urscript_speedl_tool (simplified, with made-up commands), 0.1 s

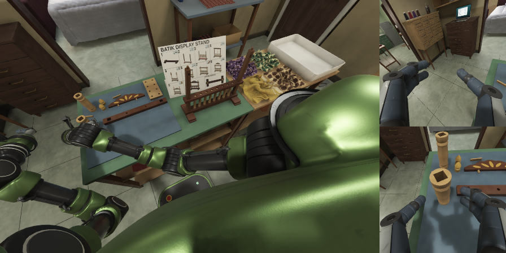R -520 554 303, -41 62 67, 85 -1 52, 67, tips 0 -43 145, 12 41 147, -12 42 147. L -656 417 182, -89 28 37, 45 32 83, 55, tips 0 37 145, 12 -36 147, -12 -35 146. Base. Head -26 61. Camera 673, 0 88 48, 100 0 0

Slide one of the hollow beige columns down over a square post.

right: speedl(in_tool([0.002, 0.000, 0.052, 0.00, 0.00, 0.00]), a=5)
right: rq_move(133)
right: set_thumb([0.000, 0.052, 0.000])
right: set_index([0.000, -0.053, 0.000])
right: set_middle([0.000, -0.053, 0.000])
left: speedl(in_tool([0.000, 0.000, 0.000, 0.00, 0.00, 0.00]), a=5)
left: rq_move(143)
left: set_thumb([0.000, 0.000, 0.000])
left: set_index([0.000, 0.000, 0.000])
left: set_middle([0.000, 0.000, 0.000])
set_base([0.000, 0.000, 0.00])
set_head([0.00, 0.00])
